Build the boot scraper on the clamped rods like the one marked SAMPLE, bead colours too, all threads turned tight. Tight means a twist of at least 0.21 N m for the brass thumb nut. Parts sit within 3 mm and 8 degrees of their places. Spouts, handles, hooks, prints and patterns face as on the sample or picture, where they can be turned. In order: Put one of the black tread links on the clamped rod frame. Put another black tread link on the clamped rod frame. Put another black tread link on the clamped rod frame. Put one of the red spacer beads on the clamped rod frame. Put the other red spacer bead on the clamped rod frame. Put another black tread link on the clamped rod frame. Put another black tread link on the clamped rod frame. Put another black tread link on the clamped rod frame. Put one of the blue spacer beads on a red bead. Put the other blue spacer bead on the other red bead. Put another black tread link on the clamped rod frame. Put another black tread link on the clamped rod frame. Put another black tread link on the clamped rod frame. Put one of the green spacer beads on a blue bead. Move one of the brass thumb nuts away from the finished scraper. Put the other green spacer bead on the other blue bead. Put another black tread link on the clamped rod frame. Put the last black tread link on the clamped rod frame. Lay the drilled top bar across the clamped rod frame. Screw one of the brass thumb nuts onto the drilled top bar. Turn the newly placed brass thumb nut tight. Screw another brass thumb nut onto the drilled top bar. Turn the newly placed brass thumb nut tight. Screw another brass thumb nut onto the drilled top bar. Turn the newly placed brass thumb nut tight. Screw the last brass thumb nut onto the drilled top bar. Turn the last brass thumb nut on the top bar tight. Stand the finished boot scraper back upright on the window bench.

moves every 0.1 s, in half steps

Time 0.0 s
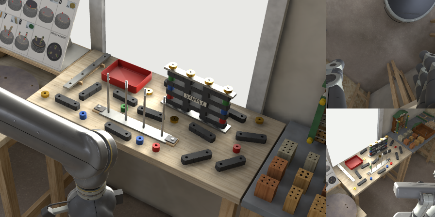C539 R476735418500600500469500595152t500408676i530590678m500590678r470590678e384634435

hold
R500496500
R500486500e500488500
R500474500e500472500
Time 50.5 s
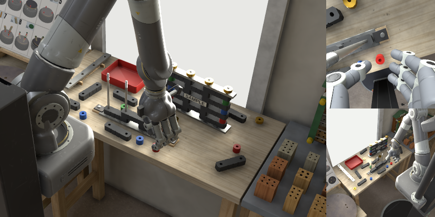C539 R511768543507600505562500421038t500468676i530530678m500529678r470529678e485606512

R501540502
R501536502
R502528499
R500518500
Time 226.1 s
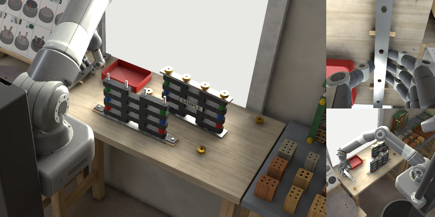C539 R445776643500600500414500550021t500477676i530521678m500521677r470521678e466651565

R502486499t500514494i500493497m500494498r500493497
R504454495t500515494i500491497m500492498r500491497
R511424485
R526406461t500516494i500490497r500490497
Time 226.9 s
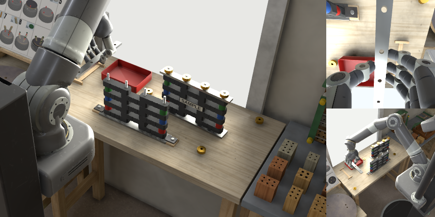C539 R458749624500600501415499553021t500477675i530521678m500521678r470521678e475626546

R555444413498530501500
R558444413498550501500t500515495i500491497r500491497
R558446413497566500500
R556446414497578500500
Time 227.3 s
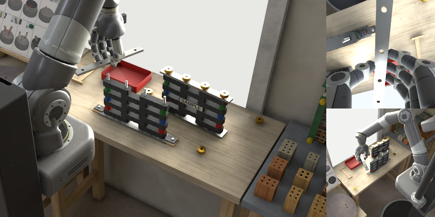C539 R470738605500600501443499582021t500477676i530521678m500521678r470521678e475610528

R556446417498582501500
R554446418498582501500
R554448418497582500500t500514495m500493498
R556450417497582500500
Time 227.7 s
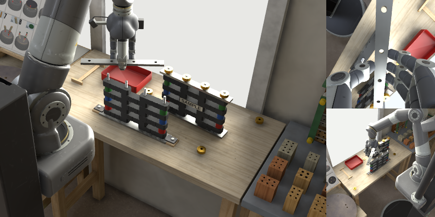C539 R483726587500600501503499600021t500477676i530521678m500521678r470521678e468598511

R554464418498576501500i500492497
R551494423500564500500t500513495r500492497
R541526440500548500500
R524544468498530501500
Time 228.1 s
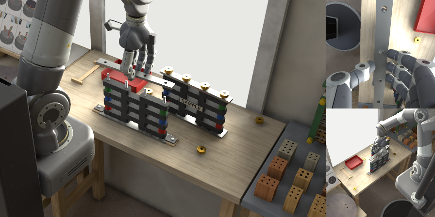C539 R492728572500600501546499589021t500477676i530521678m500521678r470521678e463594502

R507540490497516500500
R500520497
R500502500
R500496500500500500500
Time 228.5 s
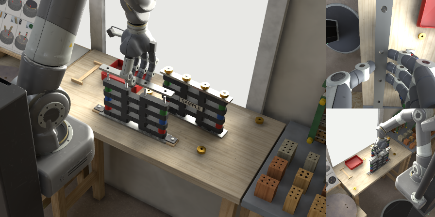C539 R493732571500600500550500587021t500477676i530521678m500521678r470521678e465595504

hold
R500502500
R498508501
R498512501
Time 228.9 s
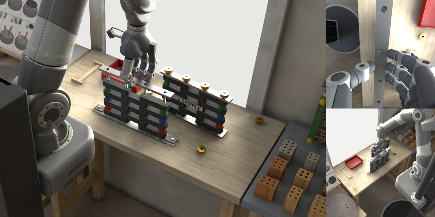C539 R493734571500600500550500586021t500477676i530521678m500521678r470521678e466596505

R501512502
R500510500500502500500
R500510500
R500508500
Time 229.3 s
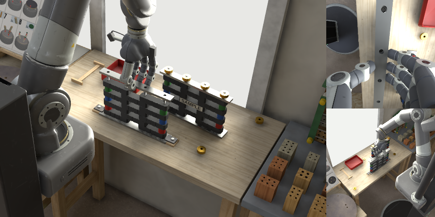C539 R493737572500600500551500586021t500477676i530521678m500521678r470521678e468597507

hold
hold
hold
hold
R500512500
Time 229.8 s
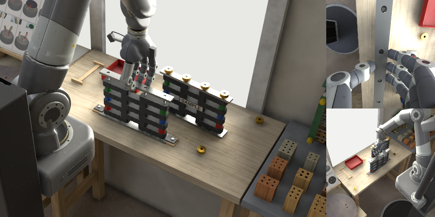C539 R493737572500600500551500586021t500477676i530521678m500521678r470521678e468597507

R500524500e518510511
R500524500e517510510
R500518500e510508507
R499508498
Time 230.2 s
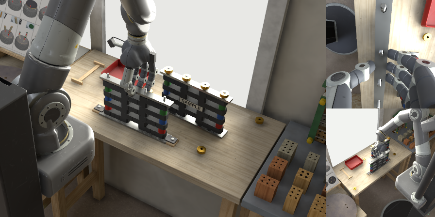C539 R493742572500600500551500586021t500477676i530521678m500521678r470521678e471599510

hold
hold
R500500500t500507498i500496499m500496499r500496499
Rt500499500i500499500m500499500r500499500
Rt500499500i500502500m500502500r500502500
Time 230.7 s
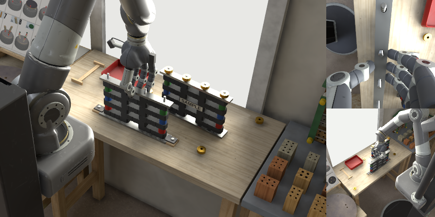C539 R493743572500600500551500586024t500475676i530522678m500522678r470522678e472599510

Rt500498500i500503500m500503500r500503500
Rt500497500i500504500m500504500r500504500
Rt500492500i500508500m500508500r500508500
Rt500492500i500508500m500508500r500508500
hold
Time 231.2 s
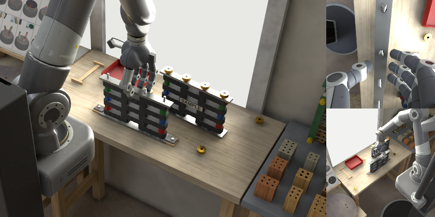C539 R493743572500600500551500586037t500469676i530529678m500529678r470529678e472599510

hold
hold
R500480500
R500444500
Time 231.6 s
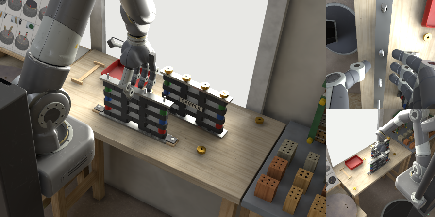C539 R493741572500600500551500586042t500466676i530532678m500532678r470532678e471599509

R503414510
R508402531500502500500
R516426563500508500500
R525472596498514501500
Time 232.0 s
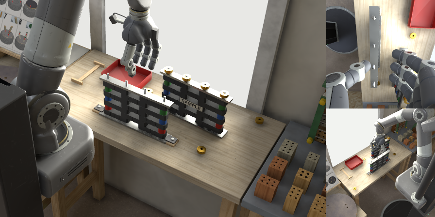C539 R494722579500600501553499585042t500466676i530532678m500532678r470532678e465595504

R531512614498518501500
R532534618500520500500
R526546610502522499500
R523562599502522499500
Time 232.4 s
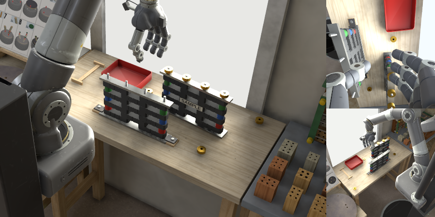C539 R501728604499600500566501576043t500466676i530532678m500532678r470532678e476607523

R520584582502522499500
R514604557502522499500
R507612530503520498500e525562554
R503610510503518498500
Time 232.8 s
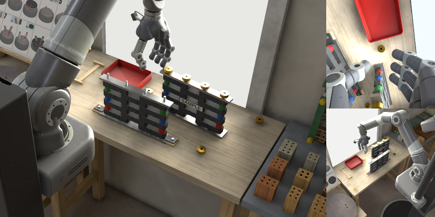C539 R504749617500600499577501564043t500466676i530532678m500532678r470532678e482623539

R501598502502512499500
R500576500502506499500
R500548500502504499500
R500520497
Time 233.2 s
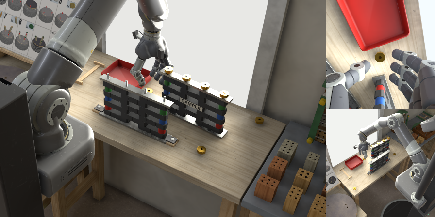C539 R504766617500600499581501559043t500466676i530532678m500532678r470532678e484632546

hold
hold
hold
R498516501503500500500
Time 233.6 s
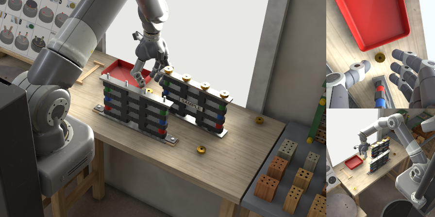C539 R504766617500600499581500558043t500466676i530532678m500532678r470532678e484632546

R497534500
R497540500
R498536501
R500528500
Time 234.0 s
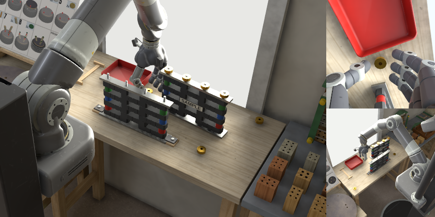C539 R504774617500600500581500558043t500466676i530532678m500532678r470532678e485636548

R502518499
R502508499
R500502500
hold
hold
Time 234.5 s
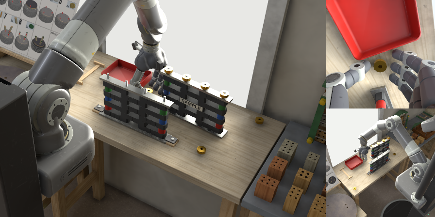C539 R504777617500600501581500558043t500466676i530532678m500532678r470532678e486638549

Rt500505500i500496500m500496500r500496500
Rt500511500i500489500m500489500r500489500
Rt500503499i500498500m500499500r500498500
Rt500503500i500498500m500498500r500498500
Rt500501500i500499500r500499500
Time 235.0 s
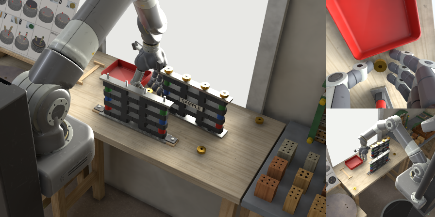C539 R504777617500600501581500558032t500472676i530527678m500527678r470527678e486638549

Rt500505499i500497499m500497499r500496499
Rt500503500i500497500m500497500r500497500
Rt500504500i500496500m500496500r500496500
hold
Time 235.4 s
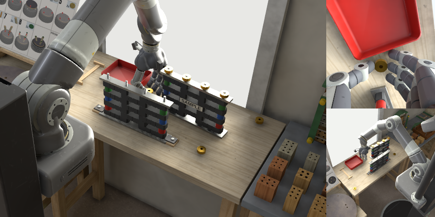C539 R504777617500600501581500558026t500475676i530523678m500525678r470523678e486638549

Rt500501500i500501500m500501500r500500499
Rt500504498i500500499m500499499r500500499
hold
Rt500504498i500498499m500496499r500498500
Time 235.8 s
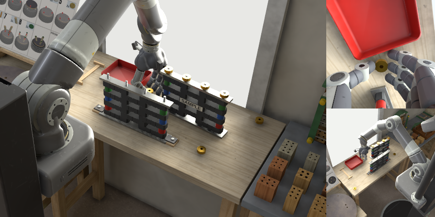C539 R504777617500600501581500558025t500477675i530522677m500525678r470522677e486638549

R500504500t500503499
R500508500i500499500
Rt500502500
R500498500m500497500
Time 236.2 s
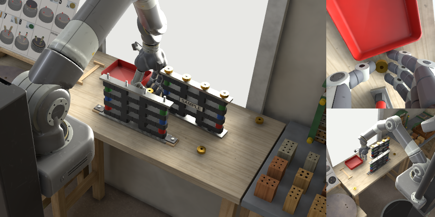C539 R504777617500600501581500558024t500477675i530521677m500525678r470520677e486638549

R502468499m500496499
R500430497500498500500m500496499
R493402488500488500500
R489396475500474500500t500503499
